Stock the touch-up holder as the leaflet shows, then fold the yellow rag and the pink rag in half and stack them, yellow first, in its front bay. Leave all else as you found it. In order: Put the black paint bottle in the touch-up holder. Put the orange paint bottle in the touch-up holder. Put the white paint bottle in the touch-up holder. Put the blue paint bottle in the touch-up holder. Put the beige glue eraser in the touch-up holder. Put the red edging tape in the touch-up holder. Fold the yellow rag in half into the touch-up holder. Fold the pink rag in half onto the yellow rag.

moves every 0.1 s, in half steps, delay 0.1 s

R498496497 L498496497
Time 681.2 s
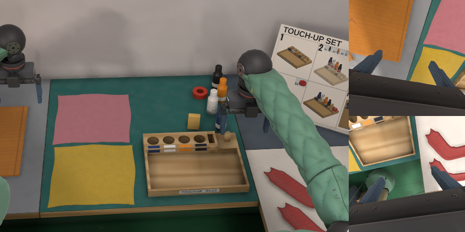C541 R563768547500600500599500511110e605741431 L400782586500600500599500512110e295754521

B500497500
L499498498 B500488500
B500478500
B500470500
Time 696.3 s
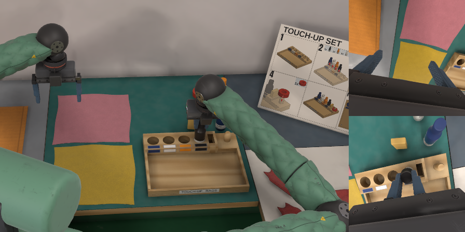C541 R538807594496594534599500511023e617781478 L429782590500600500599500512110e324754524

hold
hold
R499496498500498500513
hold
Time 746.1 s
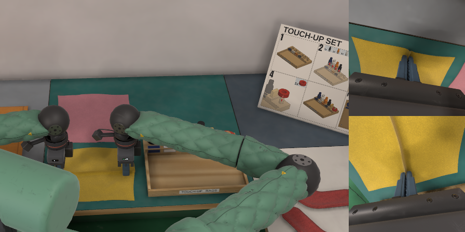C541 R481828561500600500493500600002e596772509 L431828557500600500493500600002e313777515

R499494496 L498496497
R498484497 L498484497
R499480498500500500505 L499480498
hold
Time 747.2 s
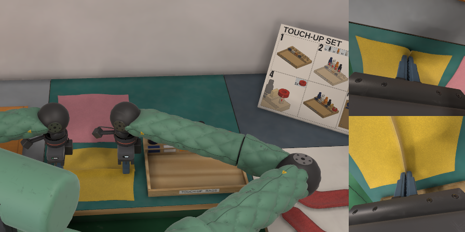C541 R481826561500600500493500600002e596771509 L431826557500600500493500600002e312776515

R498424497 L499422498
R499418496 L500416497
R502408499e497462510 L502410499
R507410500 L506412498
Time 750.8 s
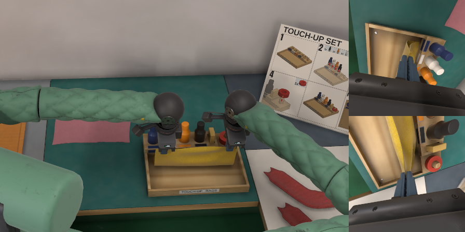C541 R559807568497596527489473596002e632753450 L509806563497596527490473596002e385749536

R504532465527500502500 L502534463525500504500
R504532465525500504500 L504532465525500504500
R502532466525500504500 L503532468525500504500
R502534469525500504500 L502532469525500504500
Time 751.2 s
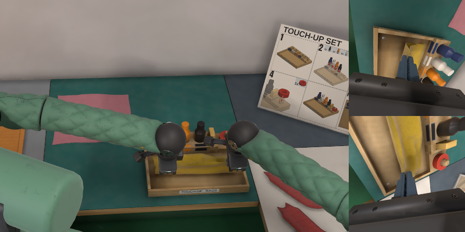C541 R560815561495589545490455589002e635749434 L510814555495589545490455589002e388748536

R503532470522500503500 L500532470522500503500
R501528472520500503500 L501528472520500503500
R498514481513500500500 L500516483511500502500
R498502494
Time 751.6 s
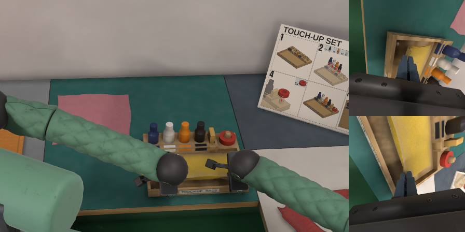C541 R561822555493580560492440579002e636746423 L511822549493580560492439579002e393748535

hold
L498498497
hold
hold
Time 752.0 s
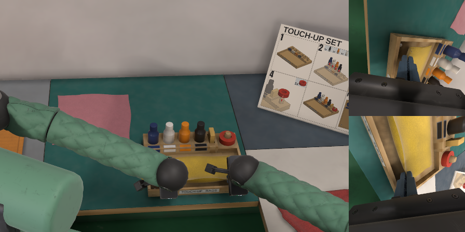C541 R561823554494579561491439578002e636745423 L511823548493579561492439578002e394748535

R498490501501500502514 L500492503502500499514
R498484504 L499486506
R500472493 L498472494
R497460480e501500482 L497460480
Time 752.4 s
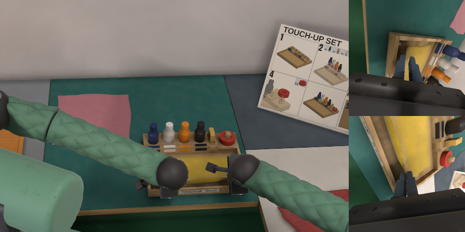C541 R561822555493579561492438578015e636745423 L511822549493579561491438578017e394748535

R488442487492498499500 L489442486494500499500
R476426505486498498500 L477426502486500498500
R465418524480500497500 L464418525479498498500
R459420536476500498500 L459422536476500498500
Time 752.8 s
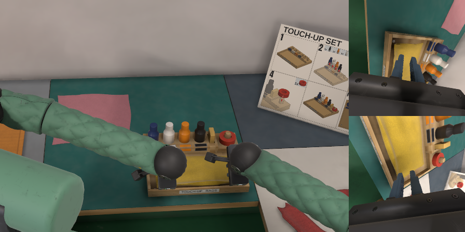C541 R559812553493581558491441580016e636745422 L509812547494580559491441580016e389742535

R449428546476500498500 L452428546478500497500
R441442552478500497503 L441442552479500496503
R430464557482500496500 L430464557480500497500
R423484560485502496506e457524640 L424484562484500499506
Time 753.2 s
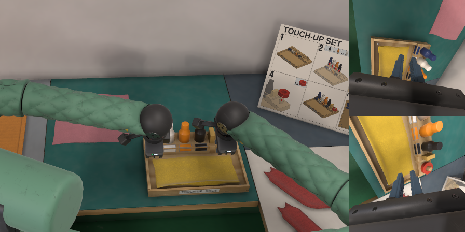C541 R548795563494591542490458590016e633751445 L498795557496590543490457590016e374738535

R421494562488502497500 L422496563487500500500
R422496563489502498500 L422498563489502498500
R421500562489500498500 L421498564489502498500
R423498560489500498504 L424500562489502498504
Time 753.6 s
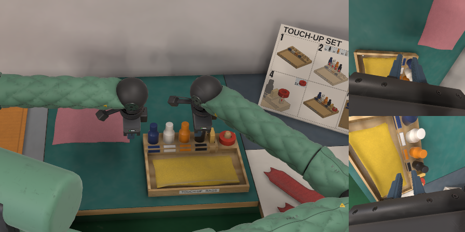C541 R532794578496595532491468594022e623756473 L482794572497595532490468594022e359740534

R423498560489502498500 L424500562489500498500
R421498562489502498503 L421500564489500498503
R421498562489500498500 L422498563487500500500
R423498560489500498500e418508594 L424498562487502500500
